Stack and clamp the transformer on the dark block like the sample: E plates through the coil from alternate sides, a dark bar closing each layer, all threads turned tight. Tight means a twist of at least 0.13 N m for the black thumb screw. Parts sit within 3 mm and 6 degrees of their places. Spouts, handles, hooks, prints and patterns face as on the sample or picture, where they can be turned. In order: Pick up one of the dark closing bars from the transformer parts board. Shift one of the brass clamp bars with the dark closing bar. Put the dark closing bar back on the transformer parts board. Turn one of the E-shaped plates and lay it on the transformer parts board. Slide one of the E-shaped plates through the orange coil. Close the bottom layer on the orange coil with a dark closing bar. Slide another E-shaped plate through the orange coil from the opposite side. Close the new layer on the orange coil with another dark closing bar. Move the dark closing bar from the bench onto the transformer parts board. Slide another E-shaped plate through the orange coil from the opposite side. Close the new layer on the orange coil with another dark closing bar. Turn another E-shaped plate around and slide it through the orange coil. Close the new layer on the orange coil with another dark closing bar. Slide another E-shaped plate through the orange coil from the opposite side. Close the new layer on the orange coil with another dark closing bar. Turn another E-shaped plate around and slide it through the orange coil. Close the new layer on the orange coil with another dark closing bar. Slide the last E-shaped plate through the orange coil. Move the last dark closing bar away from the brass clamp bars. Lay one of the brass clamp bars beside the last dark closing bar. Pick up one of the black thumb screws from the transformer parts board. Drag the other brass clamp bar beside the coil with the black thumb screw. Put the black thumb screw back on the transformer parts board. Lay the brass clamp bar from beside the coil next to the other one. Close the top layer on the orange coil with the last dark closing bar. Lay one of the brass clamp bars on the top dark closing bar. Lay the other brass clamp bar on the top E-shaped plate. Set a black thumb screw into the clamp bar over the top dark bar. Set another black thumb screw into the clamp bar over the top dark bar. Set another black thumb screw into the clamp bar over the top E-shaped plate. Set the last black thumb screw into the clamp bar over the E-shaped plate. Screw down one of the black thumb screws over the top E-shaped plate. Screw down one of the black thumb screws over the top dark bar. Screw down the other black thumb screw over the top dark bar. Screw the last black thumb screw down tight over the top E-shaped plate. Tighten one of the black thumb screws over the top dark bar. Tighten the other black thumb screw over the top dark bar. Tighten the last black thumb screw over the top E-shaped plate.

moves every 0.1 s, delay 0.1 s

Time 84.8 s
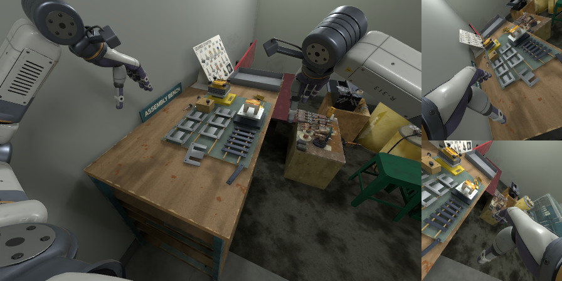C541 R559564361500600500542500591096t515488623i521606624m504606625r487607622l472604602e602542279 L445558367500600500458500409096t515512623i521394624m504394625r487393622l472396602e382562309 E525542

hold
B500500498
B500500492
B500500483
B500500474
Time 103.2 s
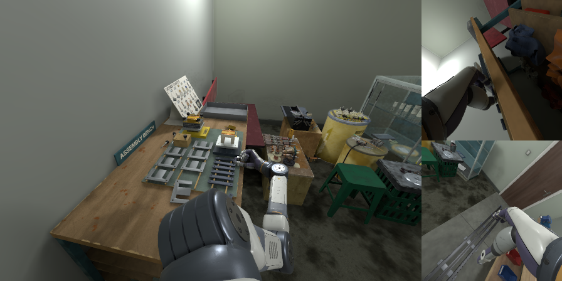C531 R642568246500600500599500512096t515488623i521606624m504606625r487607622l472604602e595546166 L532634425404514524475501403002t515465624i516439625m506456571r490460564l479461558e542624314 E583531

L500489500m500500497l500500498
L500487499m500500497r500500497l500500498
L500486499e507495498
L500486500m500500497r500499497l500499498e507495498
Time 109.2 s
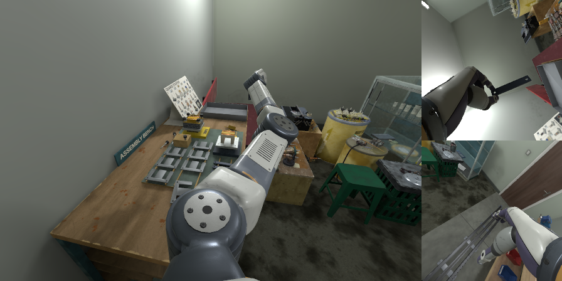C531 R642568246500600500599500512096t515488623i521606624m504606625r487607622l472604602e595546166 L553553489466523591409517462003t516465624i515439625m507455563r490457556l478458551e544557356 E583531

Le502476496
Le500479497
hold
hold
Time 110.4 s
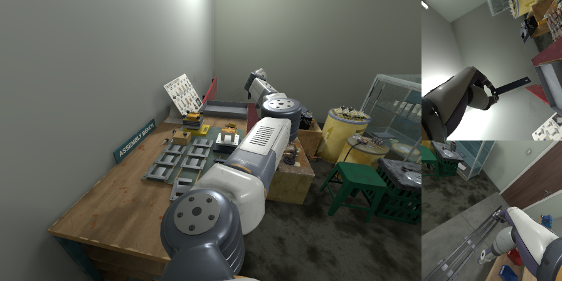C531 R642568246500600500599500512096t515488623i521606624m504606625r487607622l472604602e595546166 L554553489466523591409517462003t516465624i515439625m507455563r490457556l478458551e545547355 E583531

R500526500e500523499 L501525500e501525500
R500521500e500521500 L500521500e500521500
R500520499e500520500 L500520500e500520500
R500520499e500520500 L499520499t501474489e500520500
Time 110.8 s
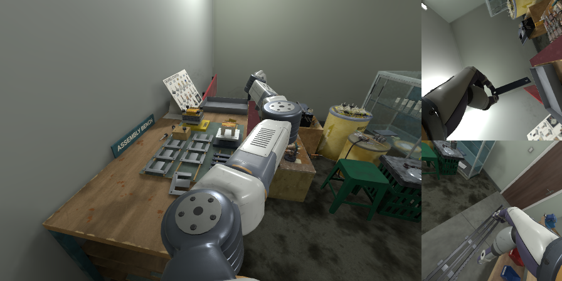C531 R642570246500600500599500512096t515488623i521606624m504606625r487607622l472604602e595547166 L554555489466523591409516462003t516465624i515439625m507455563r490457556l478458551e545548355 E583531

R500521500e500521500 L500521499e500521500
R500522500e500522501 L501521500e500522500
R500521500e500521500 L501520500e500521500
R500521500e500521500 L499521500e500521500
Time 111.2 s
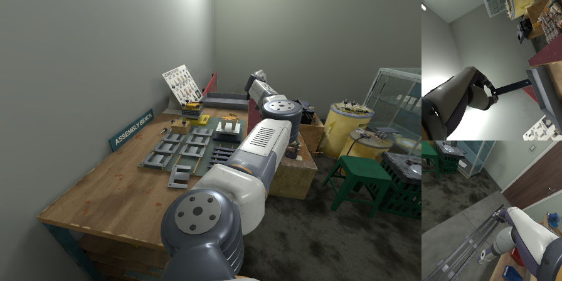C531 R642570246500600500599500512096t515488623i521606624m504606625r487607622l472604602e595547166 L554554489466523591409517462003t514465624i515439625m507455563r490457556l478458551e545548355 E583531

R500520500e500521500 L499520500e500520500
R500518500e500519500 L500518500e500519500
R500517500e500517500 L501517500e500517500
R500518500e500518500 L500518500e500518500
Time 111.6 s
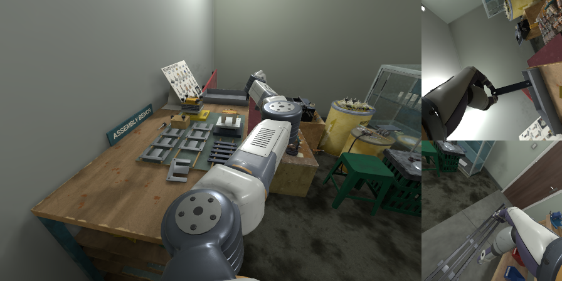C531 R642570246500600500599500512096t515488623i521606624m504606625r487607622l472604602e595547166 L554555489466523591409517462003t513465624i515439625m507455563r490457556l478458551e545548355 E583531

R500518500e500518500 L500517500e500517500
R500515500e500515500 L500515500e499515500
R500518500e500518500 L500518499e500518500
R500521499e500522500 L499521499e500522500
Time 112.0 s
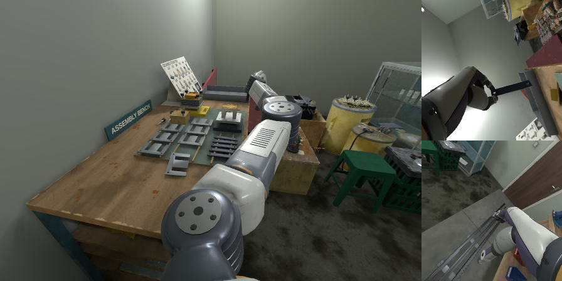C531 R642570246500600500599500512096t515488623i521606624m504606625r487607622l472604602e595547166 L554555489466523591409517462003t513465624i515439625m507455563r490457556l478458551e545548355 E583531

R500523500e500523500 L500523500e500523500
R500522500e500522500 L501522500t505474489e500522500
R500522500e500522500 L500522500e500522500
R500520500e500521500 L500520500e500521500
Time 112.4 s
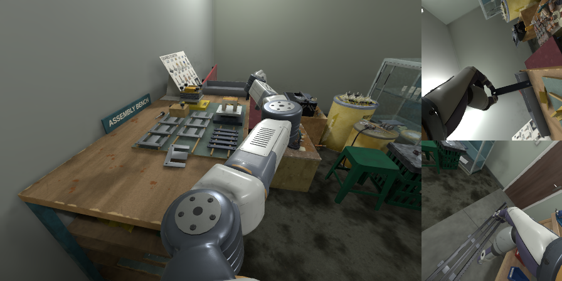C531 R642570246500600500599500512096t515488623i521606624m504606625r487607622l472604602e595547166 L554555489466523591409517462003t514465624i515439625m507455563r490457556l478458551e545548355 E583531

R500517500e500518500 L500516500e499517500
R500511500e500514501 L500511500e499512500
R500506499e500509501 Le499507500
hold
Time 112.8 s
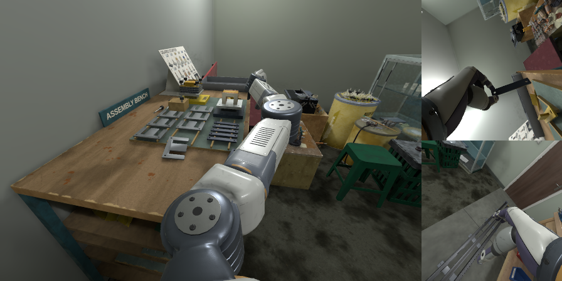C531 R642569246500600500599500512096t515488623i521606624m504606625r487607622l472604602e595547166 L554554489466523591409516462003t515466624i515439625m507455563r490457556l478458551e545547355 E583531

hold
hold
L500501500
hold
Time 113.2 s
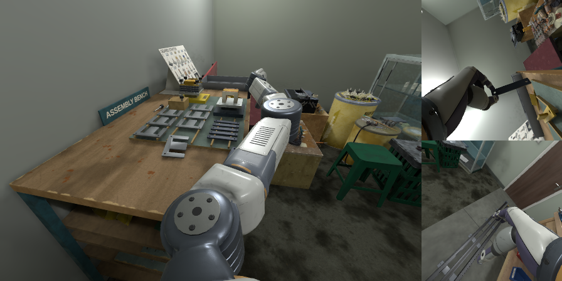C531 R642568246500600500599500512096t515488623i521606624m504606625r487607622l472604602e595546166 L554553489466523591409517462003t515466624i515439625m507455563r490457556l478458551e545547355 E583531

L496502500500498499500
L489503502500495499500
L486505501500494500500
L486506498500493500500
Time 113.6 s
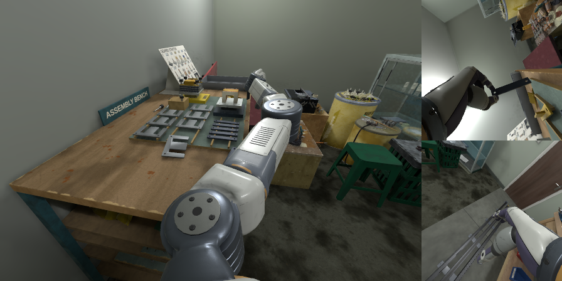C531 R642568246500600500599500512096t515488623i521606624m504606625r487607622l472604602e595546166 L551553489463523590411517459003t515466624i515439625m507455563r490457556l478458551e545547355 E583531

L490506494500495500500
L496505490
L501504486
L505504481500501500500
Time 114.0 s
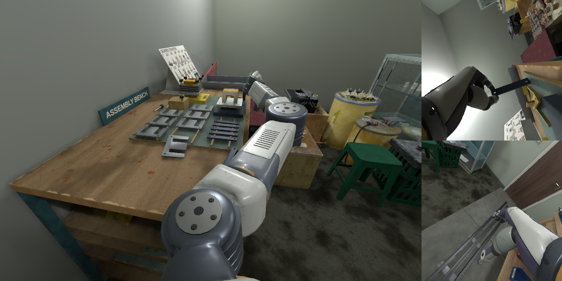C531 R642568246500600500599500512096t515488623i521606624m504606625r487607622l472604602e595546166 L547556487457523587413517453003t515466624i515439625m507455563r490457556l478458551e548549353 E583531

L507506479500502500500e522507482
L509508477500502500500
L510510477499502500500
L510513479499502500500
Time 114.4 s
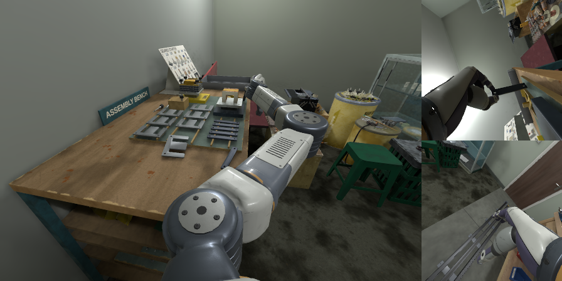C531 R642568246500600500599500512096t515488623i521606624m504606625r487607622l472604602e595546166 L550558479460523588412518455004t516466624i515439625m507455563r490457556l478458551e558553345 E583531

L510516484500502500500
L511519490500502500500
L511520498500502500500t501474489
L510521506500502500500e496512504
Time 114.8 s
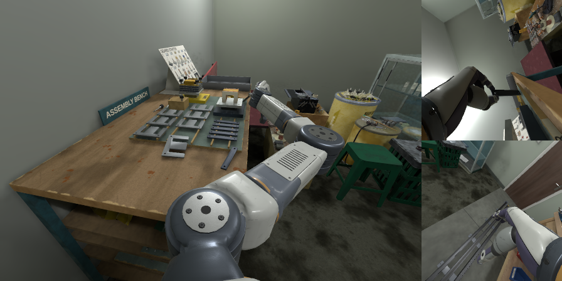C531 R642568246500600500599500512096t515488623i521606624m504606625r487607622l472604602e595546166 L554564471462524590411517458004t516466624i515439625m507455563r490457556l478458551e563560339 E583531

L509520513500502500500e490511511
L509518518e485512516
L509516519500501500500e482516517
L508514518500502500500t506474490e481513517
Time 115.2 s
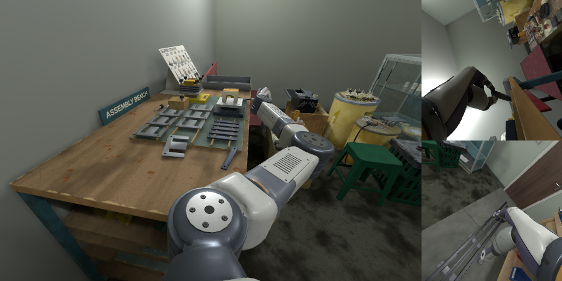C531 R642568246500600500599500512096t515488623i521606624m504606625r487607622l472604602e595546166 L559572476465524590410517460003t512465624i515439625m507455563r490457556l478458551e560565343 E583531

L506510512e486509513
hold
R500500500
L500499500
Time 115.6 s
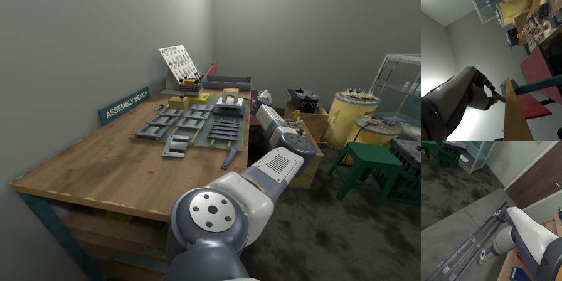C531 R642568246500600500599500512096t515488623i521606624m504606625r487607622l472604602e595546166 L561577481466524591409517462004t514466624i516440625m507455563r490457556l478458551e555569347 E583531

hold
Lt505472489i505527488
L498501504
L497503510
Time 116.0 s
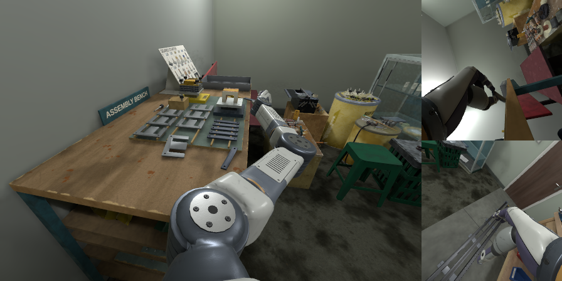C531 R642568246500600500599500512096t515488623i521606624m504606625r487607622l472604602e595546166 L561577481466524591409517462004t514466625i516440625m507455563r490457556l478458551e554569347 E583531

L494504516
L494504519
L493502518
L494501517
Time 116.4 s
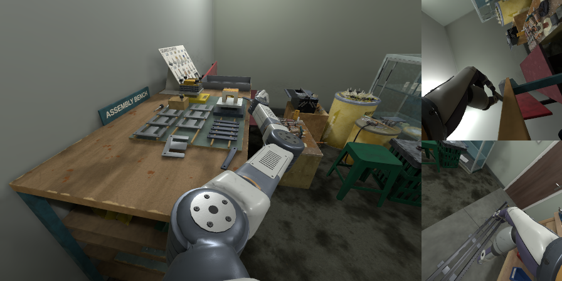C531 R642568246500600500599500512096t515488623i521606624m504606625r487607622l472604602e595546166 L559578487466524591409517462004t515466625i517440625m507455563r490457556l478458551e547568353 E583531

L496500514
L497500511
L498500507
hold
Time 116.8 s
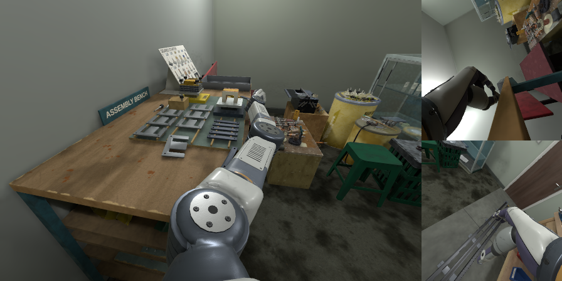C531 R642568246500600500599500512096t515488623i521606624m504606625r487607622l472604602e595546166 L557578493466523591409517462004t515466625i517440625m507455563r490457556l478458551e537566360 E583531

L500500501
L500500501
Lt506472488
hold
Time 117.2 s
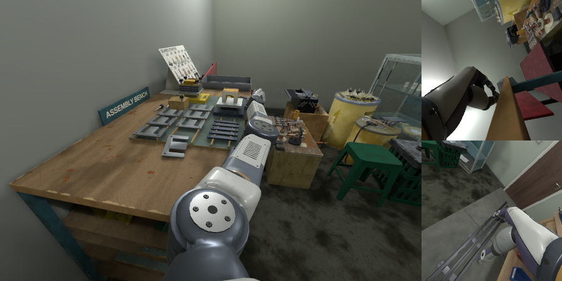C531 R642568246500600500599500512096t515488623i521606624m504606625r487607622l472604602e595546166 L557578494466523591409517462004t515466625i517440625m507455563r490457556l478458551e534565362 E583531

hold
hold
hold
L500500500
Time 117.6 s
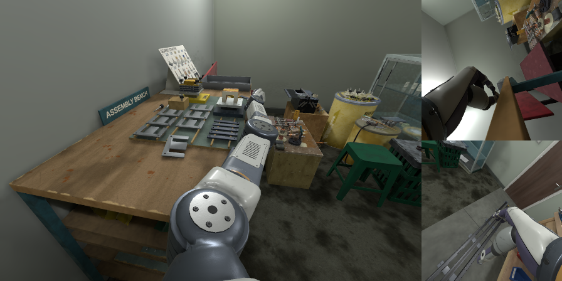C531 R642568246500600500599500512096t515488623i521606624m504606625r487607622l472604602e595546166 L557578494466524591409517462004t517466625i516440625m507455563r490457556l478458551e534565362 E583531

hold
hold
L498500500500499500500
L496500500500498500500
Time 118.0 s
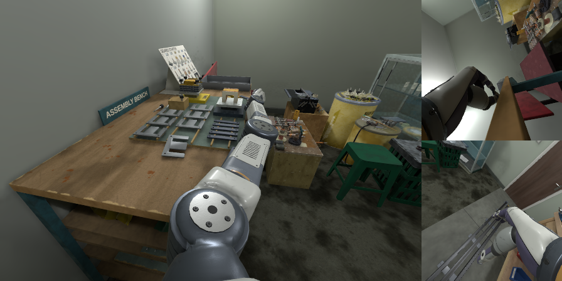C531 R642568246500600500599500512096t515488623i521606624m504606625r487607622l472604602e595546166 L557578494466523591409517462004t517466625i516440625m507455563r490457556l478458551e534565362 E583531

L495500499500498500500
L495500498500498500500
L494500497500498500500t503473489
L495500497499498500500
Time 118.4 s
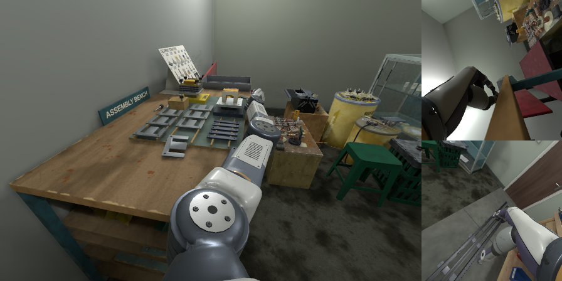C531 R642568246500600500599500512096t515488623i521606624m504606625r487607622l472604602e595546167 L555578494464523590410517460004t517466624i516439625m507455563r490457556l478458551e536565361 E583531

L495497497500497500500
L496495496
L496494495500498500500
L496495496499498500500
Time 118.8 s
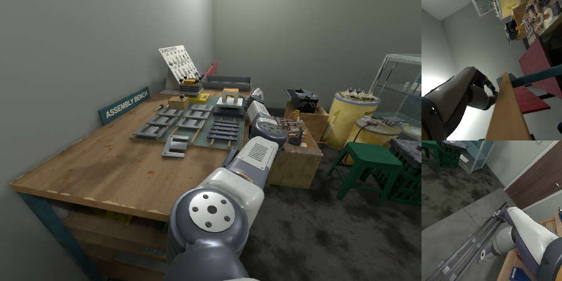C531 R642568246500600500599500512096t515488623i521606624m504606625r487607622l472604602e595546166 L554577492461523589411517457004t516466625i516440625m507455563r490457556l478458551e540566358 E583531

L498496497
L499499499500499500500
L499500500
hold
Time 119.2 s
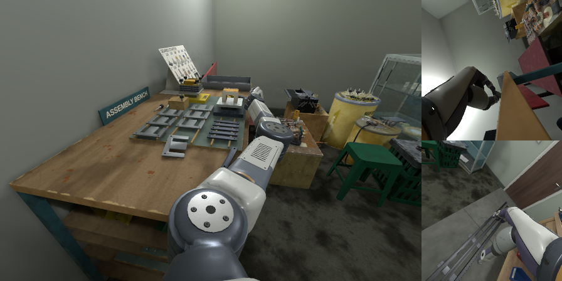C531 R642568246500600500599500512096t515488623i521606624m504606625r487607622l472604602e595546167 L552575491460524588412517456004t516466625i516440625m507455563r490457556l478458551e543564357 E583531

hold
L499500501500499500500
L498500503500498500500
L498500503
